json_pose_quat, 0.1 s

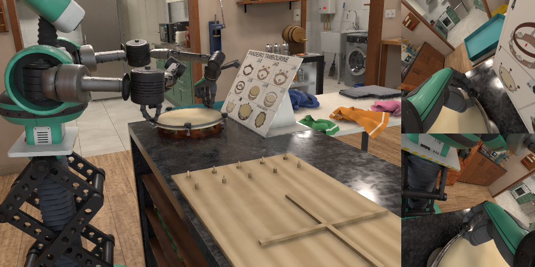R 347 80 65, -2 3 -100, -79 61 4, 17, tips 15 32 123, 23 62 125, 6 65 125, -10 40 63, -21 39 57. L 596 196 67, 0 4 -100, 27 -96 -4, 19, tips 15 -28 124, 24 -63 126, 7 -62 126, -10 -40 66, -21 -40 60. Base. Camera 258 -1365 444, 18 94 -30, 98 -20 -6
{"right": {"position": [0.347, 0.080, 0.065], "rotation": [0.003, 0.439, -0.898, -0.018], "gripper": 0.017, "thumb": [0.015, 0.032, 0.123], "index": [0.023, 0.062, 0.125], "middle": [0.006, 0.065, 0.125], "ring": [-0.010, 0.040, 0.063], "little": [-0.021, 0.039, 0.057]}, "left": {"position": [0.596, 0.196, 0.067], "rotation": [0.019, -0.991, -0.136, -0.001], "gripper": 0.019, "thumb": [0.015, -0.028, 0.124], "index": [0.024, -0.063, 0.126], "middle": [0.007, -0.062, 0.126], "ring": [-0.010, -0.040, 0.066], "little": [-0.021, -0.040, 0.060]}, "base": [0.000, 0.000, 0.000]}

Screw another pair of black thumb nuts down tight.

{"right": {"position": [0.348, 0.080, 0.066], "rotation": [0.001, 0.318, -0.948, -0.018], "gripper": 0.002, "thumb": [0.016, 0.041, 0.120], "index": [0.023, 0.058, 0.124], "middle": [0.006, 0.058, 0.123], "ring": [-0.010, 0.040, 0.061], "little": [-0.021, 0.040, 0.055]}, "left": {"position": [0.596, 0.198, 0.067], "rotation": [0.019, -0.998, 0.068, -0.005], "gripper": 0.003, "thumb": [0.016, -0.039, 0.122], "index": [0.023, -0.060, 0.124], "middle": [0.006, -0.059, 0.124], "ring": [-0.010, -0.040, 0.064], "little": [-0.021, -0.040, 0.058]}}
